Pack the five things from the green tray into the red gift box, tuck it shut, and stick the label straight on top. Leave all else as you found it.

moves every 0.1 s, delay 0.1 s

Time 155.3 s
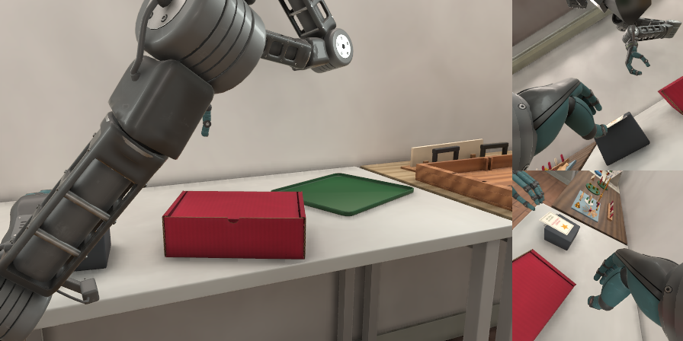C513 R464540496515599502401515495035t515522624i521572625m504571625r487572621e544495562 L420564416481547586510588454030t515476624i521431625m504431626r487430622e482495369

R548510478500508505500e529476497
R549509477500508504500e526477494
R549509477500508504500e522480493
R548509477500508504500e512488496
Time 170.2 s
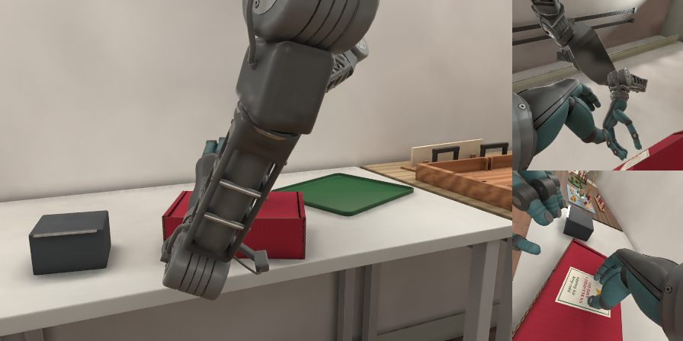C513 R487564467500600500403500523035t515522625i521572625m504572625r487572621e549495543 L485549438507516598494599484050t515486624i521421626m504421625r487420622e508488362

R499505480
R499508489
R500510496
R500507500
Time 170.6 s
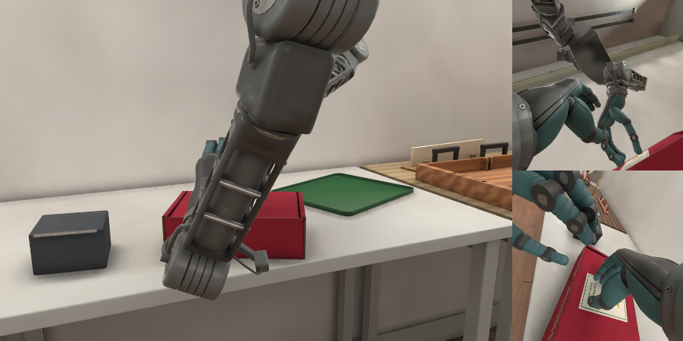C513 R486566458500600500403500523035t515522625i521572625m504572625r487572621e547496534 L485549438507516598494599484050t515486624i521421626m504421625r487420622e508488362

hold
hold
R501496501i500499500m499500501
R502488501t500494500i500505500m499506501r500505500
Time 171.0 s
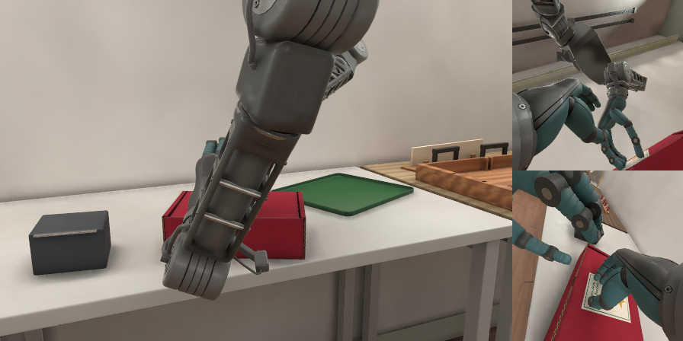C513 R486567458500600500403500523035t515522625i521572625m504572625r487572621e547496534 L485549438507516598494599484050t515486624i521421626m504421625r487420622e508488362

R505477501t500486499i500513500m500513500r500513500e506496505 L500500500
R509471501t500488500
R517466502r500507500
R524464502t500498500
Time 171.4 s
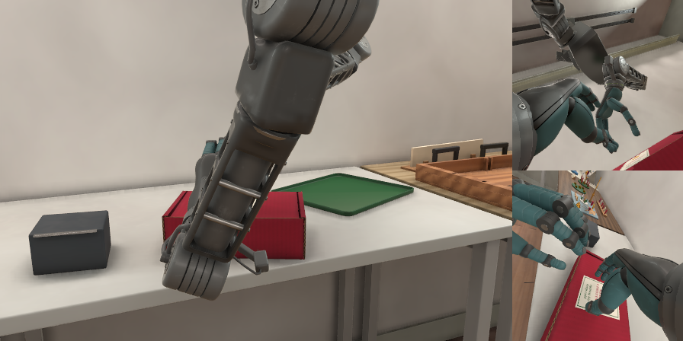C513 R489557458500600500403500523058t515510624i521583625m504584625r487584621e549495536 L485549438507516598494599484050t515486624i521421626m504421625r487420622e508488362

R527464502
R524468502
R518476502
R512484501
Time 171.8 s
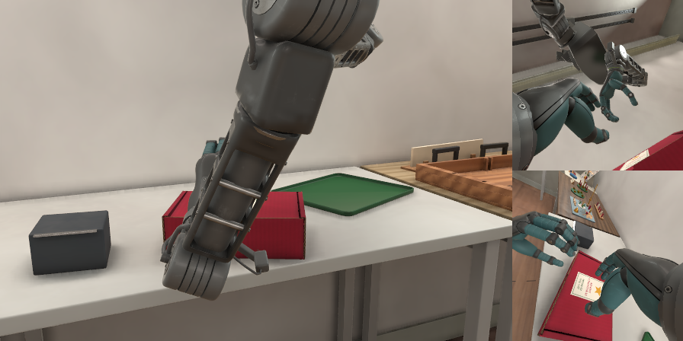C513 R499543459500600500403500523060t515510624i521584625m504585625r487585621e556488539 L485549438507516598494599484050t515486624i521421626m504421625r487420622e508488362

R506492501
hold
R500500500
hold
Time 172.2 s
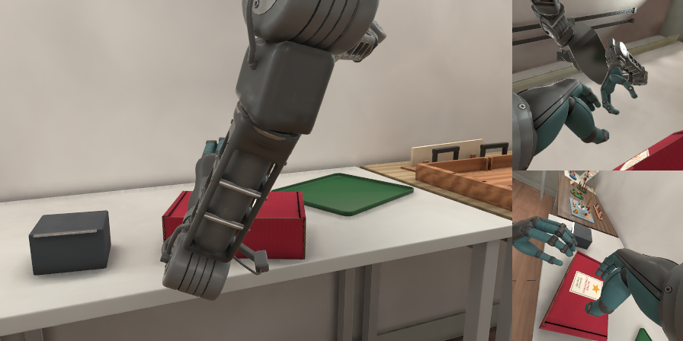C513 R501540460500600500403500523060t515510624i521584625m504585625r487585621e558486540 L485549438507516598494599484050t515486624i521421626m504421625r487420622e508488362

hold
hold
hold
hold
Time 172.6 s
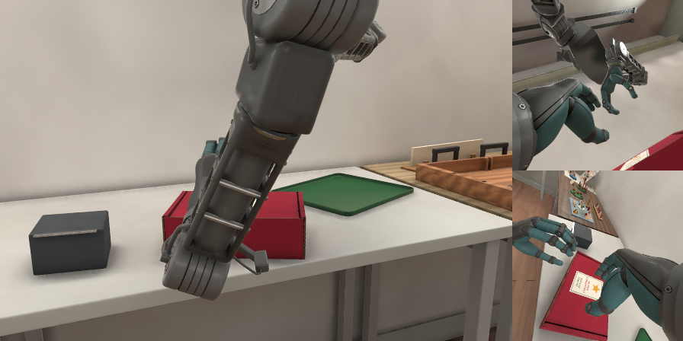C513 R501540460500600500403500523060t515510624i521584625m504585625r487585621e558486540 L485549438507516598494599484050t515486624i521421626m504421625r487420622e508488362

hold
hold
hold
hold
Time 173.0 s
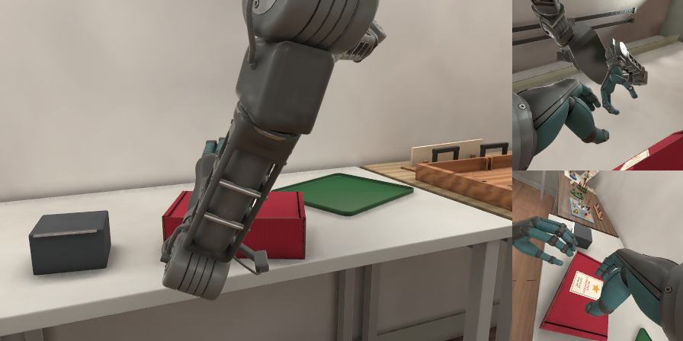C513 R501540460500600500403500523060t515510624i521584625m504585625r487585621e558486540 L485549438507516598494599484050t515486624i521421626m504421625r487420622e508488362

done
